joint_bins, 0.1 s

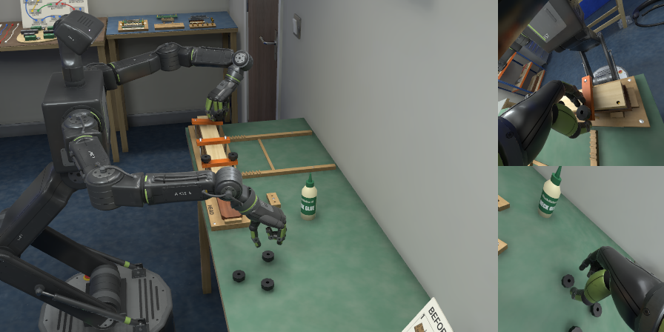R joints 88 79 -84 69 95 -57 -12, 511 -587 64, 0 -1 -100, 100 0 0, 26, tips 15 19 124, 15 75 126, 7 44 74, -10 40 66, -22 39 60. L joints 98 24 -96 56 131 -111 -117, 494 159 102, 0 -1 -100, 91 41 0, 37, tips 16 -20 124, 24 -73 125, 6 -72 125, -10 -40 66, -22 -39 60. Torso joints 336. Base. Camera 234 -1685 916, 17 86 -48, 98 -20 0

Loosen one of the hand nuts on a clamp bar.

128 128 128 128 128 128 128 69 128 128 128 128 128 128 128 128 128 128 128 128 128 128 128 128 128 128 128 128 128 128 87 127 123 128 129 133 128 128 132 128 128 128 128 128 128 128 128 128 128 128
